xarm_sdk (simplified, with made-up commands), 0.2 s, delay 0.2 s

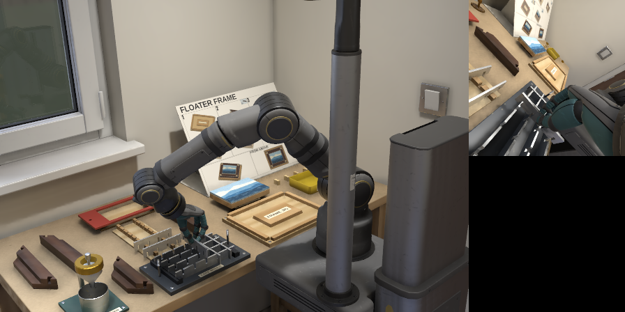R 298 275 71, 0 -5 -100, 1 -100 5, 0, tips 14 34 105, 18 46 105, 4 46 105. Base. Camera -700 928 749, 73 -58 -36, -63 -77 -4
arm.set_servo_cartesian([298.0, 274.8, 71.1, 177.0, -0.1, 0.6])
arm.set_gripper_position(0)
arm.move_thumb(13.6, 33.8, 104.7)
arm.move_index(17.8, 45.9, 105.0)
arm.move_middle(4.0, 45.6, 105.3)
base.move(0.0, 0.0, 0.0)

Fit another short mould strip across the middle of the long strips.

arm.set_servo_cartesian([294.3, 276.9, 63.5, 176.5, 1.3, 2.7])
arm.move_thumb(15.1, 44.8, 100.6)
arm.move_index(16.8, 39.1, 102.1)
arm.move_middle(4.1, 41.0, 103.2)
base.move(-0.1, 0.0, 0.0)
